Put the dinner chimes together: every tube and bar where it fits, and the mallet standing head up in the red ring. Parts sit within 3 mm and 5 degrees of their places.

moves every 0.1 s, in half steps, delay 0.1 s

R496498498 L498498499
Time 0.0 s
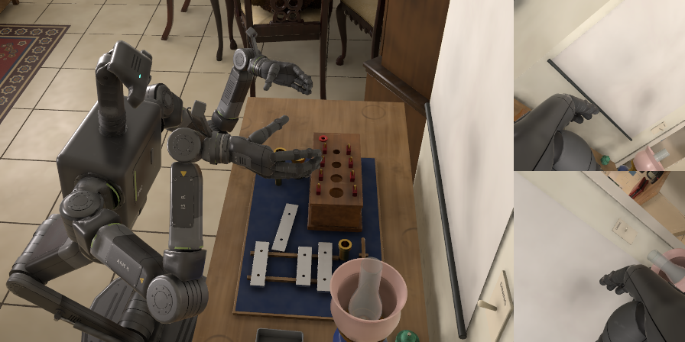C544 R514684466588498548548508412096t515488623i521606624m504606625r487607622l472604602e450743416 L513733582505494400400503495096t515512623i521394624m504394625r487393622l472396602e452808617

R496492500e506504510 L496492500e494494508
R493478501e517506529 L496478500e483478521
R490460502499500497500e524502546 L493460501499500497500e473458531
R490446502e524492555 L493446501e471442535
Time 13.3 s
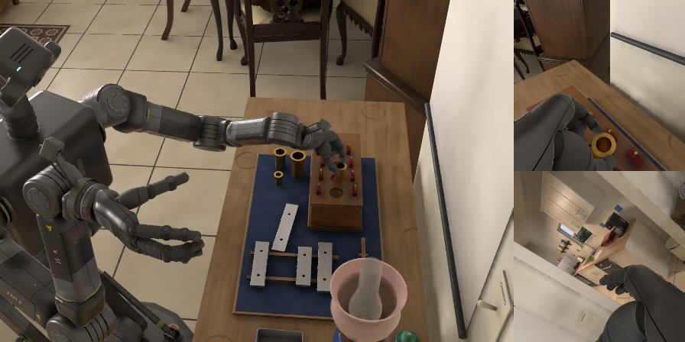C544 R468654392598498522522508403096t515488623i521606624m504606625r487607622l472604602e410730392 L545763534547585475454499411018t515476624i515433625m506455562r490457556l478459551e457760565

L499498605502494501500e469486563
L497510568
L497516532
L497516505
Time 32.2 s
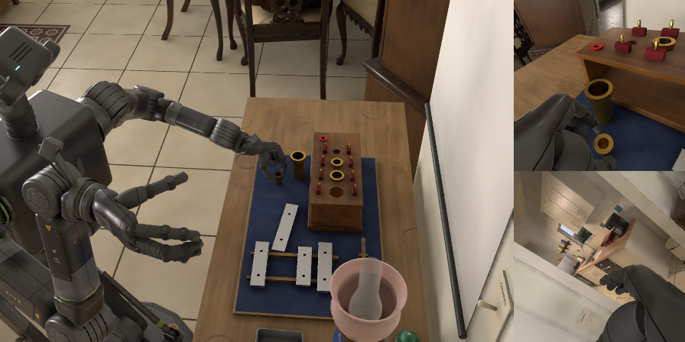C544 R468654393598498522522508403096t515488623i521606624m504606625r487607622l472604602e409731392 L504798560532590470431500427018t515477624i515431626m506457574r490460566l479461560e406758602

Li500506500
Lt500496500i500502499
Lt500497499i500505498r500500499l500500499
Lt500493498i501509497m500500497r500500497l500500498
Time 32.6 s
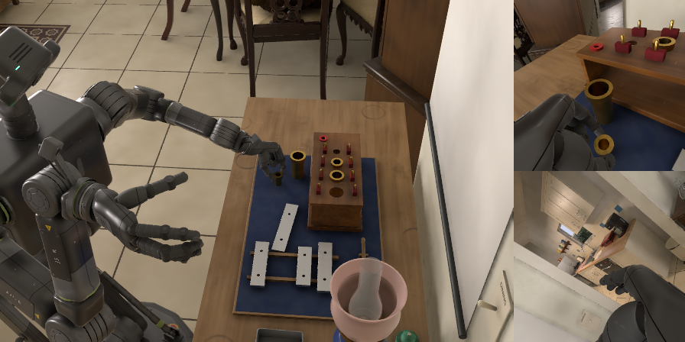C544 R468654393598498522522508403096t515488623i521606624m504606625r487607622l472604602e409731392 L504798560532590470431500427014t515475625i515435626m506457574r490460566l479461560e406758602

Lt501489497i502513496l501500497
L498496499i502512497m500500497r500500497
L498488499i502511497m500500497r500500497l501499497
L498476499m500500497r500500497e507488508
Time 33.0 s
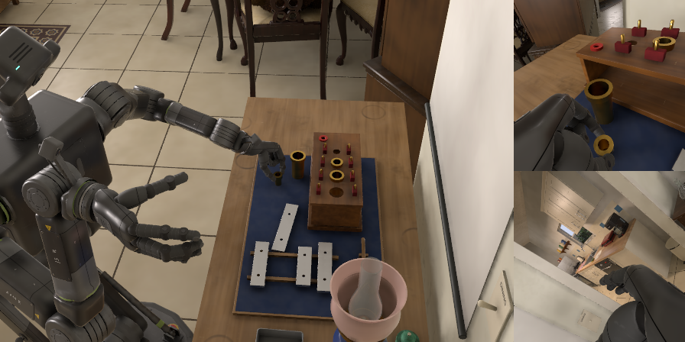C544 R468654393598498522522508403096t515488623i521606624m504606625r487607622l472604602e409731392 L504798560532590470431500427012t515474624i515437625m506456571r490460563l479461557e406758602

L501456498m500500497r500500497l500500498e513482511
L501444498m500500497r500500497l500500498e514480512
L499448497e512484508
L498462499m500500497r500499497l500499498
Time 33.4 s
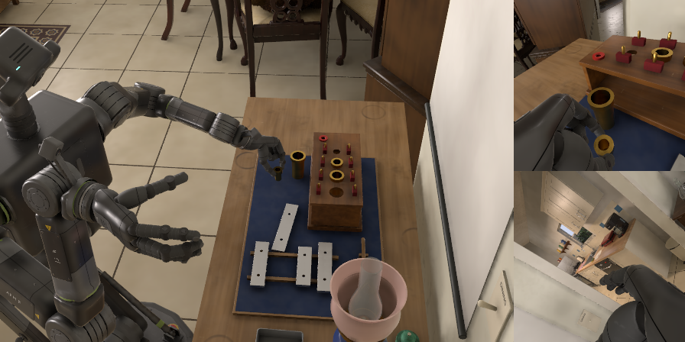C544 R468654393598498522522508403096t515488623i521606624m504606625r487607622l472604602e409730392 L504791560532590470432500427012t515474624i516437625m507456568r491460560l479460554e407756603

L499478497
Lm500500497l500499498
Lm500499498r499499499
hold
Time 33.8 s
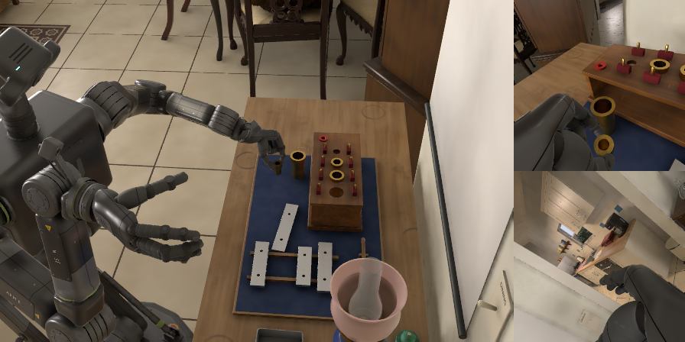C544 R468654393598498522522508403096t515488623i521606624m504606625r487607622l472604602e409731392 L504786560532590470431500427012t515474624i516437625m507456565r491459557l479459552e409754604

hold
L500488500500498500500r500498499l500499500
L501474498
L509450500500496500500
L520432501499494502500
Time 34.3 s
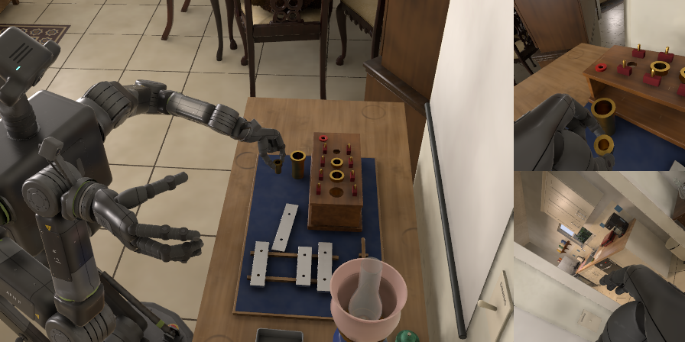C544 R468654393598498522522508403096t515488623i521606624m504606625r487607622l472604602e409731392 L504784560533590470432500427013t515474624i516437625m507455563r490457556l478458551e409754604

L543418504499492502500e569462505
L564416505499490502500e587446505
L586428507499490502500e596432501
L598442509499490502500e593424497
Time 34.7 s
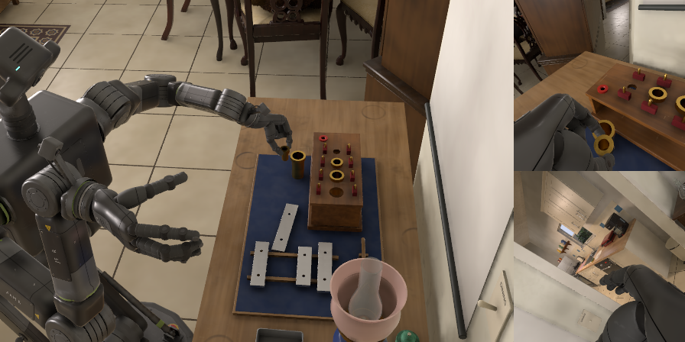C544 R468654393598498522522508403096t515488623i521606624m504606625r487607622l472604602e410731392 L511771561533590471436499424013t515474624i516437625m507455563r490457556l478458551e420748605

L605456510499492502500e588410495
L603464509499494502500
L589474509499494502500e567412487
L571484511498494499500e547460481
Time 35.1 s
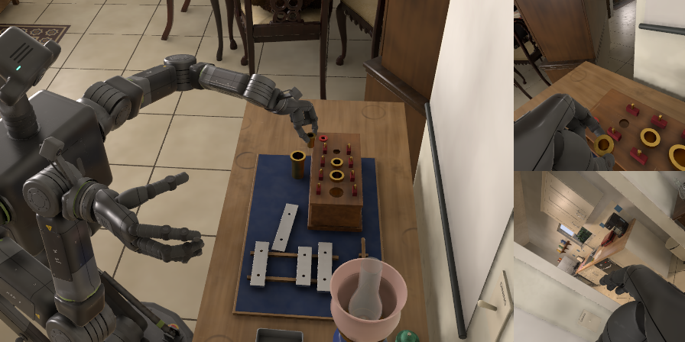C544 R468654393598498522522508403096t515488623i521606624m504606625r487607622l472604602e409730392 L531762563533590472440497420013t515474624i516437625m507455563r490457556l478458551e437731604

L556492508498494499500e538522470
L554496504e537558458
L544518502500496500500e530560459
L531544500
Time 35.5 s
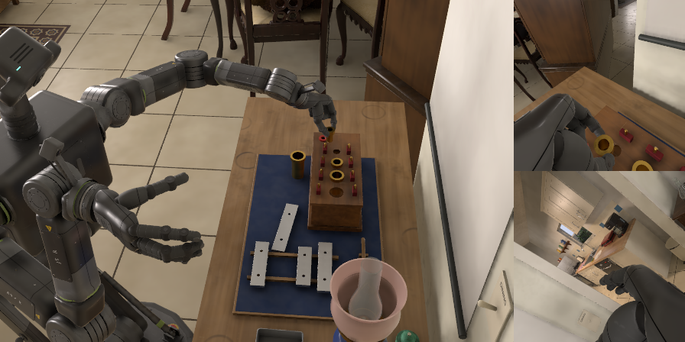C544 R468654392598498522522508403096t515488623i521606624m504606625r487607622l472604602e409731392 L543760565534590472443496418013t515474624i516437625m507455563r490457556l478458551e446730599

L514554498
L504540497
L498520499
L496506500
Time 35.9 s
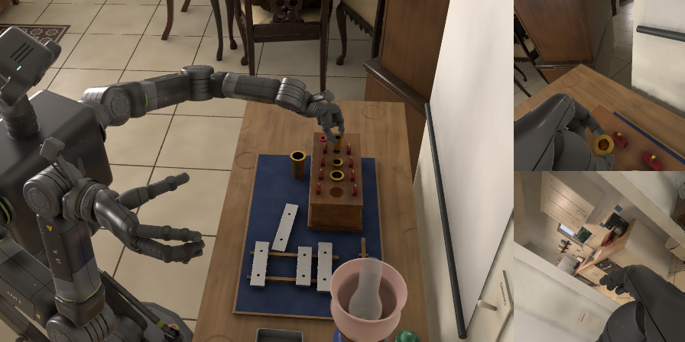C544 R468654392598498522522508403096t515488623i521606624m504606625r487607622l472604602e409731392 L548769565534590473444496417013t515474624i516437625m507455563r490457556l478458551e448737595

hold
hold
L498496499
hold
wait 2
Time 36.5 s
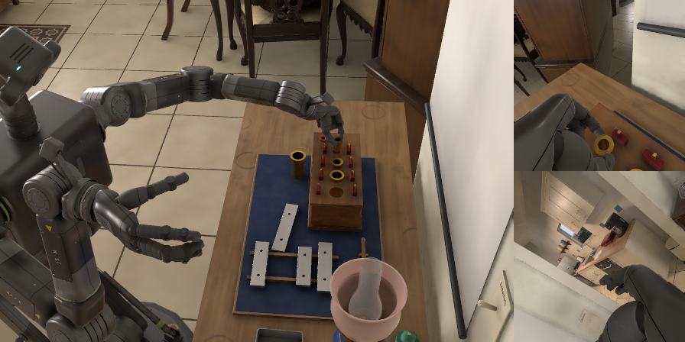C544 R468654392598498522522508403096t515488623i521606624m504606625r487607622l472604602e409731392 L548770566534590473444496417013t515474624i516437625m507455563r490457556l478458551e448738595

L496496500t502488497i501510497
hold
hold
hold
L496496498504500497500
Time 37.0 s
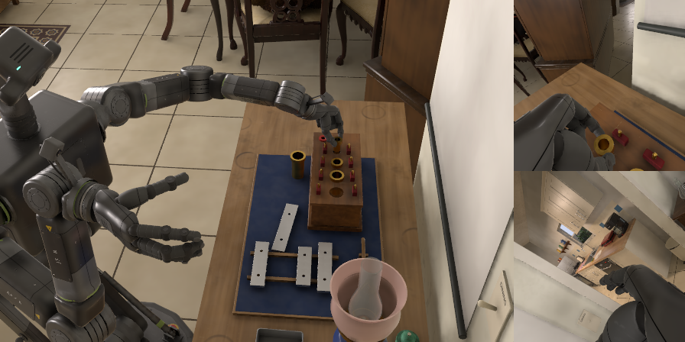C544 R468654392598498522522508403096t515488623i521606624m504606625r487607622l472604602e409731392 L547770566534590473444496417013t516474624i515437625m507455563r490457556l478458551e448737595

L496498498
L496504498504500497500
L496508498
L496512498t500489497
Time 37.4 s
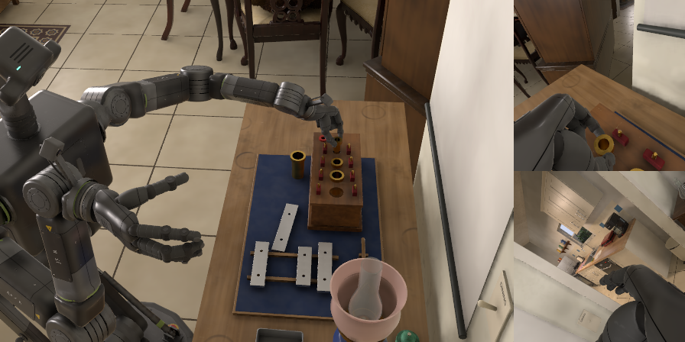C544 R468654392598498522522508403096t515488623i521606624m504606625r487607622l472604602e409731392 L547770566535590475444498417013t516474624i515437625m507455563r490457556l478458551e447738595

L498516499
L498524499
L498528499
L496526498
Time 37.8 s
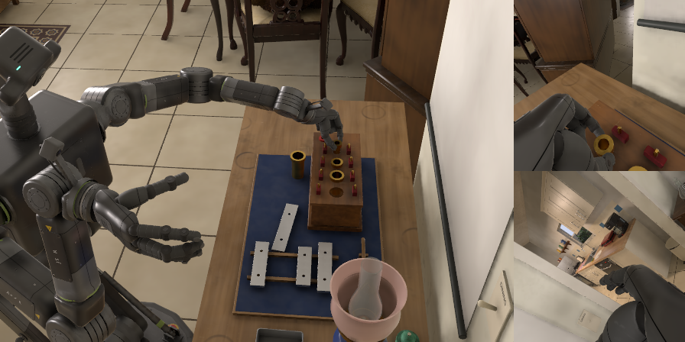C544 R468654392598498522522508403096t515488623i521606624m504606625r487607622l472604602e409731392 L547774566535590475444499417013t516474624i515436625m507455563r490457556l478458551e447739595

L498516499
L498508499
Lt500492498i501508498
Lt500497500i500503500
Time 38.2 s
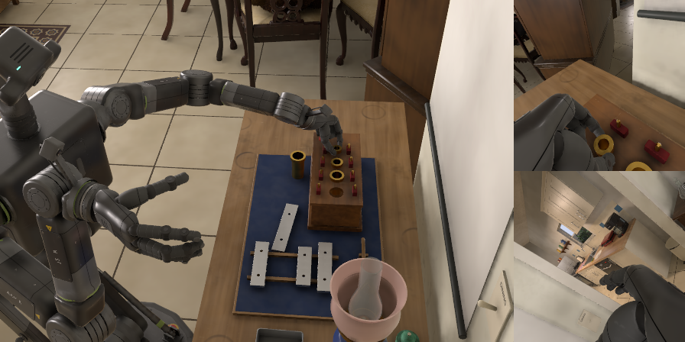C544 R468654392598498522522508403096t515488623i521606624m504606625r487607622l472604602e409731392 L547778565535590475444499417013t516474624i515437625m507455563r490457556l478458551e446741594

Lt500501500i500499500
Lt500501500i500498500
Lt500501500i500497500
Lt500501500i500497500
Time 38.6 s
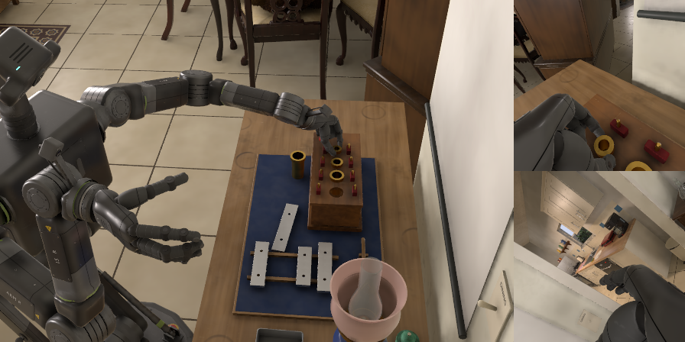C544 R468654392598498522522508403096t515488623i521606624m504606625r487607622l472604602e409731392 L547778565535590475444499417015t516476624i515436625m507455563r490457556l478458551e446741594

Lt500502500i500496500
hold
Lt500502499i499496500
hold
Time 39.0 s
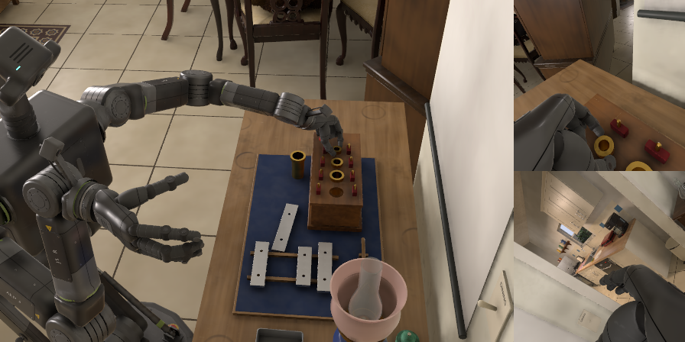C544 R468654392598498522522508403096t515488623i521606624m504606625r487607622l472604602e409731392 L547778566535590475444499417018t516477624i516433625m507455563r490457556l478458551e446741594

Lt500501500
Lt500498501i500498501
hold
Lt500498500
L498498499
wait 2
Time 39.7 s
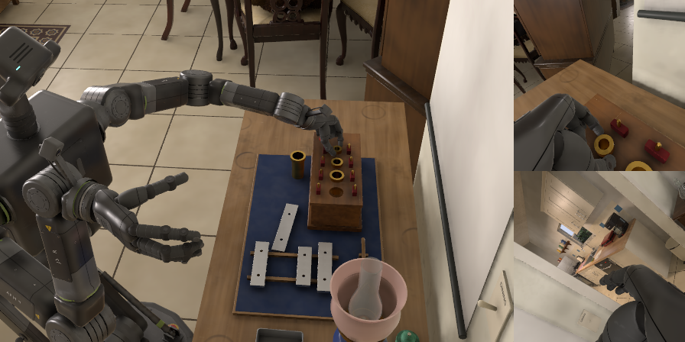C544 R468654392598498522522508403096t515488623i521606624m504606625r487607622l472604602e409731392 L547778566535590475444499417018t516476624i515432625m507455563r490457556l478458551e446741594

L498488499
L496478500
L484464501i500498500m500500501r500501501l500500501
L468460502501498498500t500502500i500497500m500501505r500502504l501502503e486460529
L451472504t500508501i500492500m500500506r500501503l501503504e477436542
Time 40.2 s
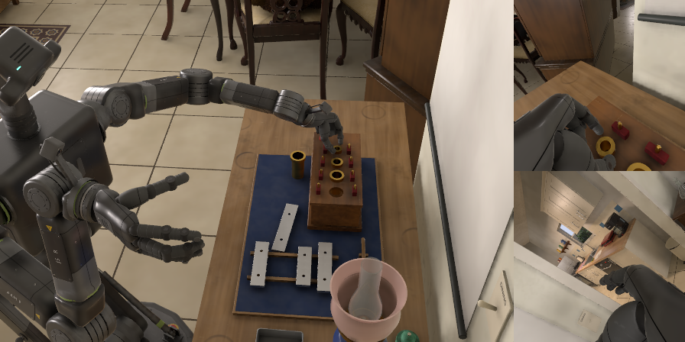C544 R468654392598498522522508403096t515488623i521606624m504606625r487607622l472604602e409731392 L547775566535590475444499417018t516476624i515430626m507455563r490457556l478458551e446739595

L441492506t499513501i500488500m500500506r500501506l500501504e468430546
L437506504t499511500i500490500m500500506r500501505l500500503e461460538
L427512504r500500504l500500503e445524526
L413516508r500500502e423570520
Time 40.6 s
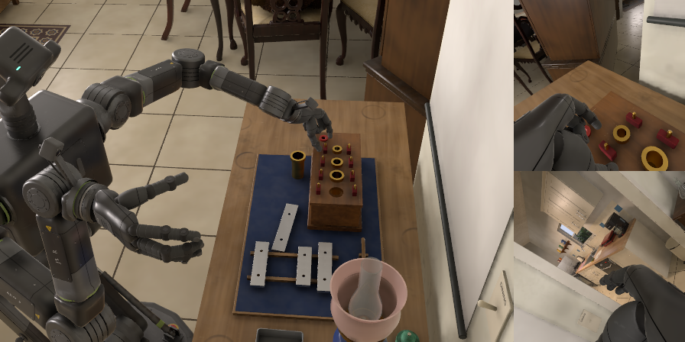C544 R468654392598498522522508403096t515488623i521606624m504606625r487607622l472604602e409731392 L537773567536590476445500417035t515487625i515419626m507456571r490459563l478460556e441729603

L410524515500498500500m500500501r500500502l500500502e417578514
L426528514
L452530507l501500501
L477528502
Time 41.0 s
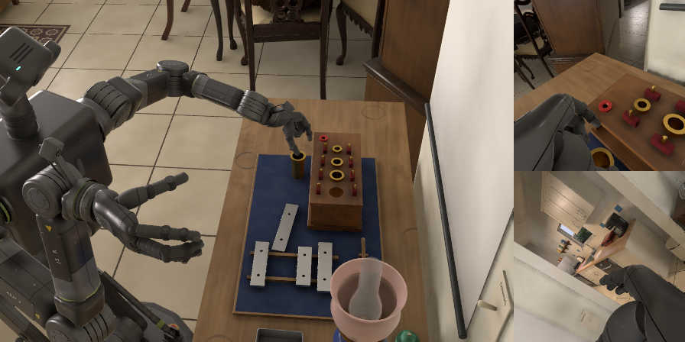C544 R468654392598498522522508403096t515488623i521606624m504606625r487607622l472604602e409731392 L522777569537590476445500416038t515490624i515417626m507456574r490459565l478460559e427741606

L494522499l501501501
hold
hold
hold
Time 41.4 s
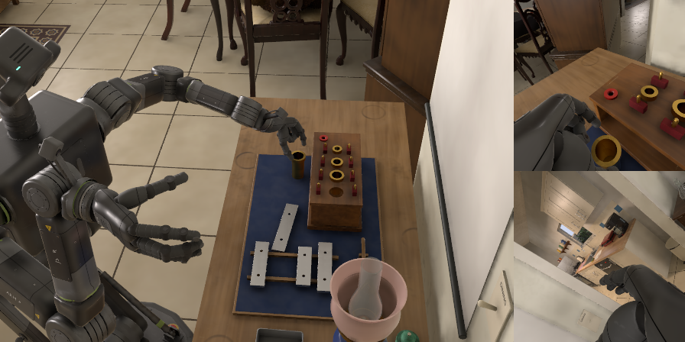C544 R468654392598498522522508403096t515488623i521606624m504606625r487607622l472604602e409731392 L519782569537590476445500416038t515490624i515417626m507456574r490459566l479461560e423744606

hold
L499508497
L499520497
L498528499
L498526499501500498500e498502499
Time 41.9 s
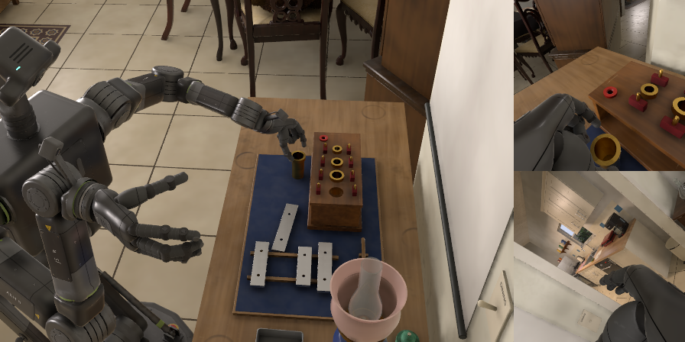C544 R468654393598498522522508403096t515488623i521606624m504606625r487607622l472604602e409731392 L519783569537590476445500416038t515490624i515417626m507456574r490459566l479461560e423744606

L498516499e500498500
Le500498500
hold
Lt500497500i500502500
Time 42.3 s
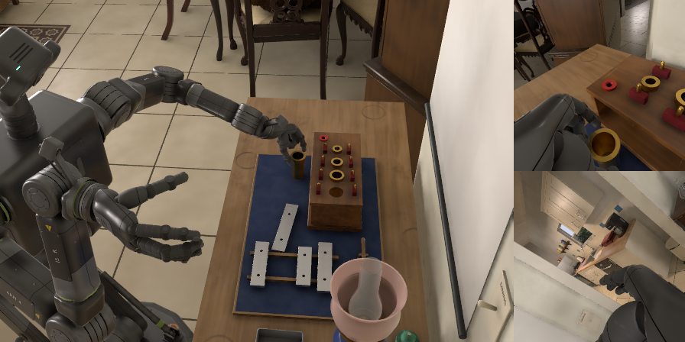C544 R468654393598498522522508403096t515488623i521606624m504606625r487607622l472604602e409731392 L519787569537590476445500416038t515490624i515417626m507456574r490459566l479461560e423745606

Lt500495500i500504500
Lt500495500i500504500
Lt500496500i500505500
Lt500496500i500505500
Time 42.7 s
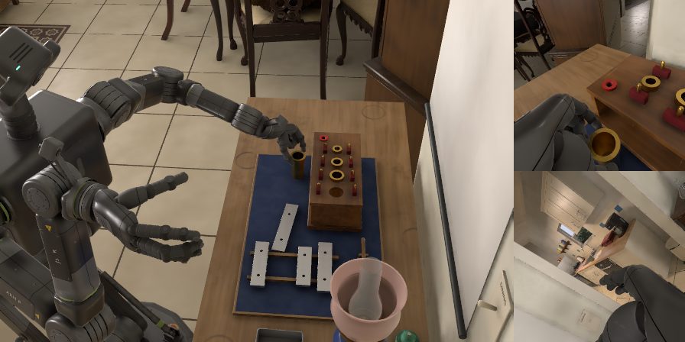C544 R468654393598498522522508403096t515488623i521606624m504606625r487607622l472604602e409731392 L519787569537590476445500416032t515485624i515421626m507456574r490459566l479461560e423745606

Li500506500
Lt500496500i500506500
Lt500501500i500501499
Lt500496500i500505499l500500499
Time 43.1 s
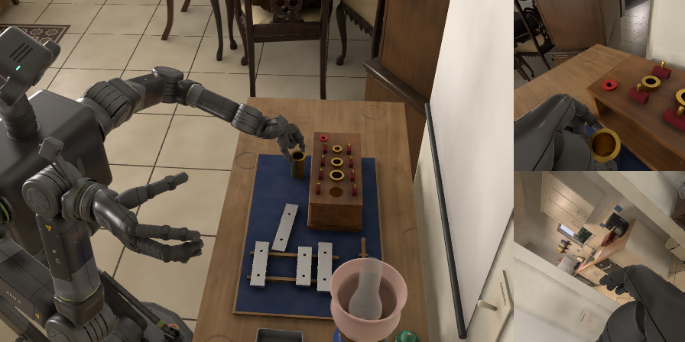C544 R468654393598498522522508403096t515488623i521606624m504606625r487607622l472604602e409731392 L519787569537590476445500416027t515483624i515426626m507456574r490459566l479461560e423745606

Lt501492499i501509498m500500498r500500498l500500498
L499496497t501488498i501512498m500500497r500500497l500500497
L499488497t501488498m500500497l501500497
L499476497t501488498i501512498m500500497r500500497
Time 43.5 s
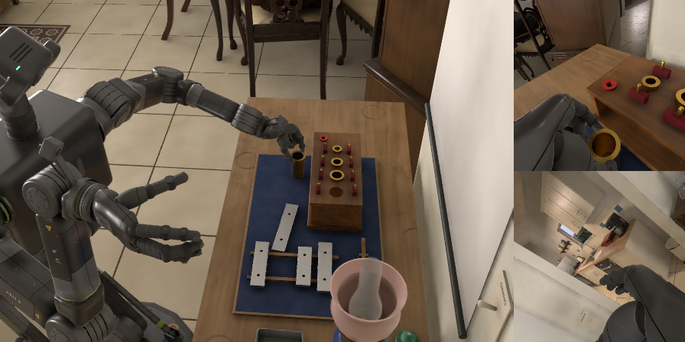C544 R468654393598498522522508403096t515488623i521606624m504606625r487607622l472604602e409731392 L519787569537590476445500416025t515482624i515427625m507456571r490460563l479461557e423745606

L498456499m500500497r500500497l501499498
L498444499m500500497l500500498
L498446499m500500497r500500497l500500498
L499460497
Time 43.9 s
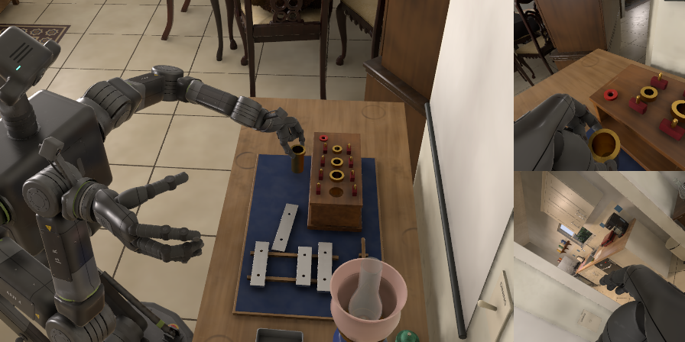C544 R468654393598498522522508403096t515488623i521606624m504606625r487607622l472604602e409731392 L519780569537590476445500416025t515482624i515427625m507456568r490460560l479461555e423744606

L499478497m500500497r500499497l500499498
hold
hold
L498496499i502512498m500499498r499499499l500499499
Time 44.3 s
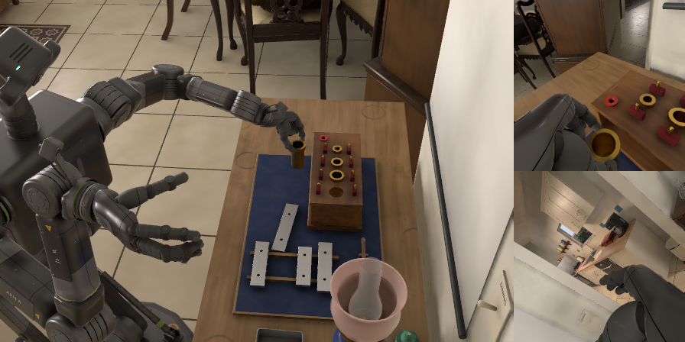C544 R468654392598498522522508403096t515488623i521606624m504606625r487607622l472604602e409731392 L519776569537590476445500416025t515482624i515427625m507456564r491459557l479460552e424743606

hold
L498490499
L498482499502502501500t500488498r500499499l500499499
L500462496500506500500e507484504
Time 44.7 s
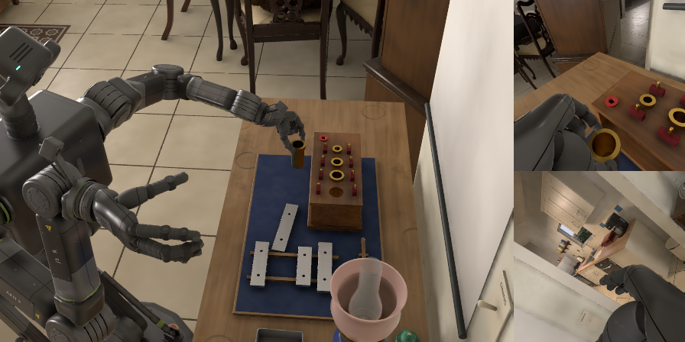C544 R468654393598498522522508403096t515488623i521606624m504606625r487607622l472604602e409731392 L519775569537590476445500416026t515482624i515427625m507455563r490458557l478459552e424743606

L502440492500510500500
L508420479500514500500
L517406466500516500500
L530406445500520500500
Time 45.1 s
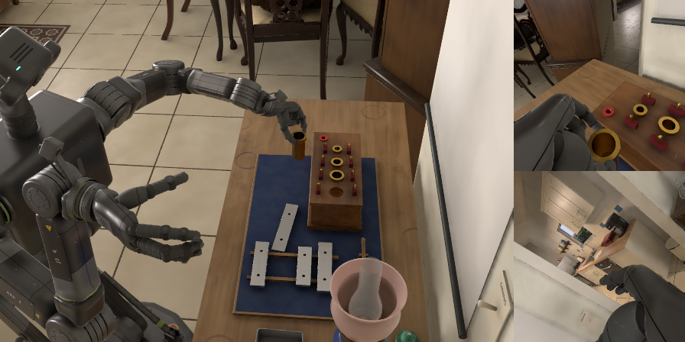C544 R468654393598498522522508403096t515488623i521606624m504606625r487607622l472604602e409731392 L520764567535590474439500420026t514482624i515427625m507455563r490457556l478458551e426739607

L538418428500520500500e567404496
L545438411500522500500e572370489
L548458403500520500500t502489498e572336478
L549474402500518500500e572326454
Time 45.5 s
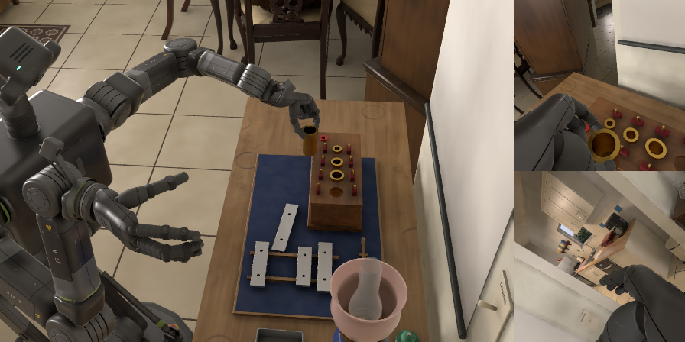C544 R468654393598498522522508403096t515488623i521606624m504606625r487607622l472604602e409731392 L528751553531590469429500429026t514482624i515427625m507455563r490457556l478458551e438722606

L553482399499516497500
L553492394498516499500
L552504396498516499500
L544522412498514499500
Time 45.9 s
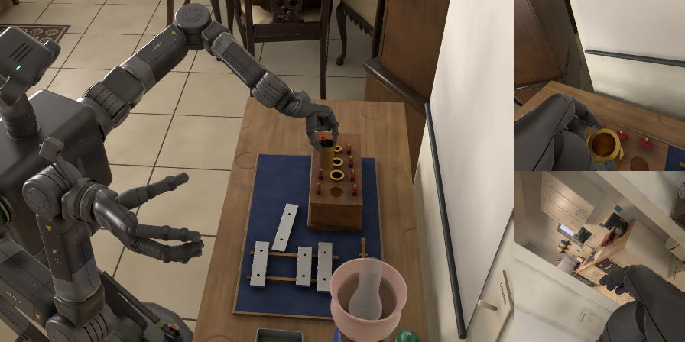C544 R468654392598498522522508403096t515488623i521606624m504606625r487607622l472604602e409731392 L538748534528590466422501437026t514482624i515427625m507455563r490457556l478458551e451692595

L526548444498510499500
L511556474
L501548494
L497528501
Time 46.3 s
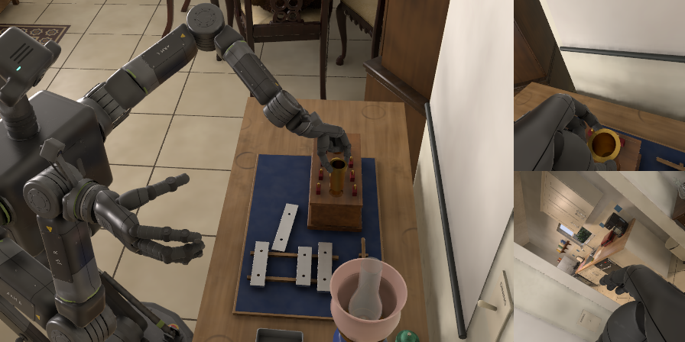C544 R469654392598498522522508403096t515488623i521606624m504606625r487607622l472604602e409730392 L543757523526590464419500442026t514482624i515427625m507455563r490457556l478458551e461686582

hold
L496500498
hold
hold
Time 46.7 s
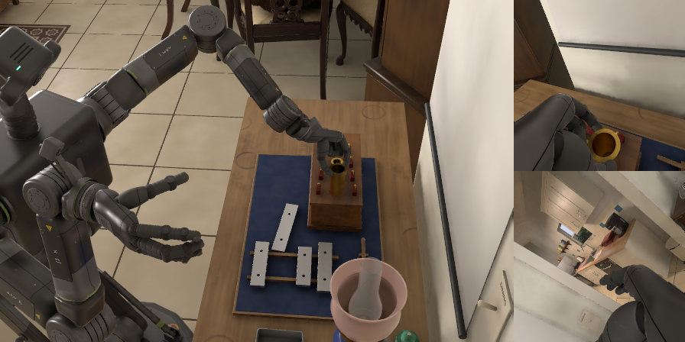C544 R468654392598498522522508403096t515488623i521606624m504606625r487607622l472604602e409730392 L543759523526590464419500442026t514482624i515427625m507455563r490457556l478458551e462687582

L497502501
L496506503
L495510502
L496514500
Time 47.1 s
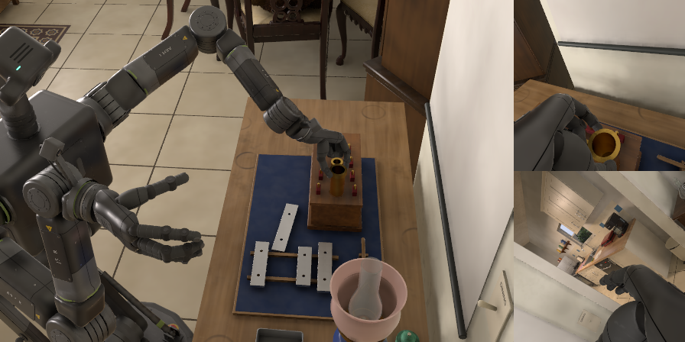C544 R468654392598498522522508403096t515488623i521606624m504606625r487607622l472604602e409731392 L543760524526590464419500442026t514482624i515427625m507455563r490457556l478458551e462687581

L496526500
L498536499
L498546499
L498550499t502488498i501511498
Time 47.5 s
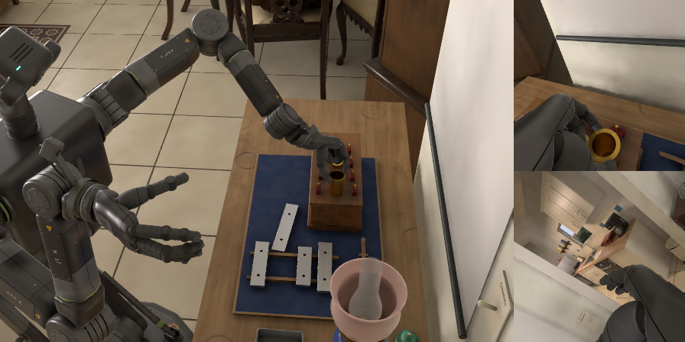C544 R468654392598498522522508403096t515488623i521606624m504606625r487607622l472604602e409730392 L543766524526590464419500442026t514482624i515427625m507455563r490457556l478458551e463689581

L496550500
L496544500
L496532500
L498520499
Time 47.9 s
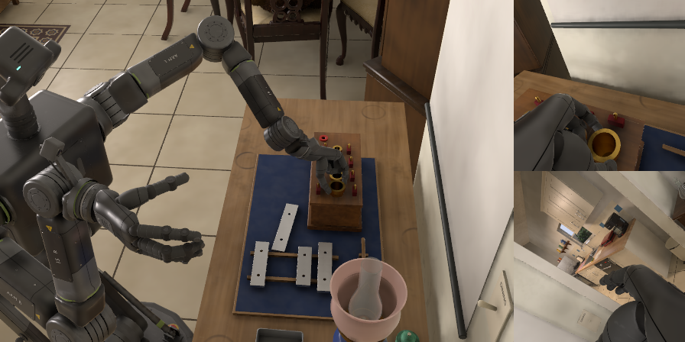C544 R468654392598498522522508403096t515488623i521606624m504606625r487607622l472604602e409730392 L543776524526590464419500442026t515482624i515427625m507455563r490457556l478458551e466692578

hold
L498500499t501491499i501509499
Lt500497500i500503500
Lt500501500i500499500e501490494
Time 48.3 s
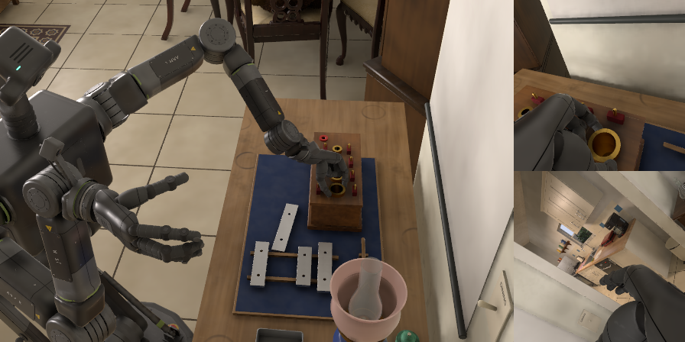C544 R468654392598498522522508403096t515488623i521606624m504606625r487607622l472604602e409730392 L543778524526590464419500442026t515482624i515427626m507455563r490457556l478458551e467694577

Lt500501500
L496498498502500501500t500502500i500498500
Lt500503500i500498500
Lt500505500i500496500
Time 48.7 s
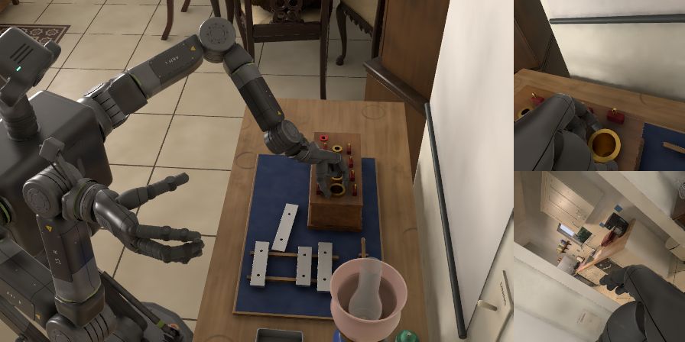C544 R468654392598498522522508403096t515488623i521606624m504606625r487607622l472604602e409731392 L543778524526590464419500442029t515484624i515425626m507455563r490457556l478458551e467692576

L497498501i500496500
Lt499504500
Li500498500
hold
hold
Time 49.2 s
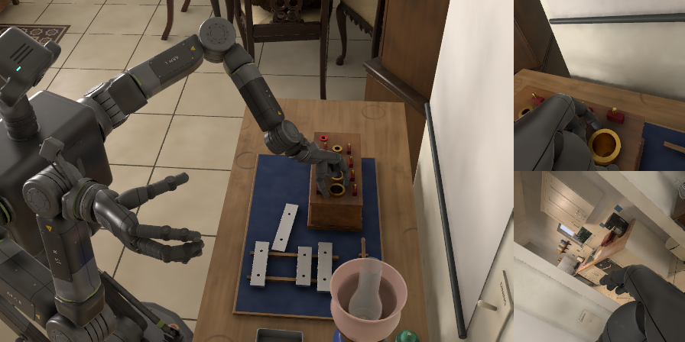C544 R468654392598498522522508403096t515488623i521606624m504606625r487607622l472604602e410730392 L543778524526590465419500442035t515488624i515420626m507455563r490457556l478458551e467692576

L498486499i500501500
L498470499
L496440500t500499500i500499500m500501502r500501502l500501501
L488422505501502498500t500497500i500502500m499501512r500502510l501503509
L460424522501508498500i500503500m499501511
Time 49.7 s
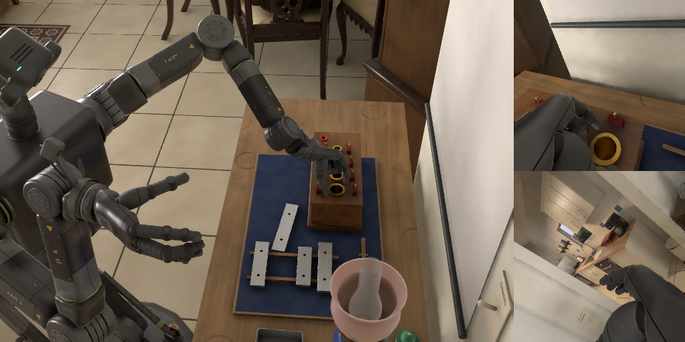C544 R469654392598498522522508403096t515488623i521606624m504606625r487607622l472604602e410731392 L543774524526590465419500442036t515489624i515421626m507455563r490458556l478458551e465690578

L431444539500514500500t501493500i501508499m500500506r500501505l501501505
L419470545498516499500t500499500i500501500m500500502r500500502l500500502
L428486542498514499500t500498500i500498500
L436496535500514500500
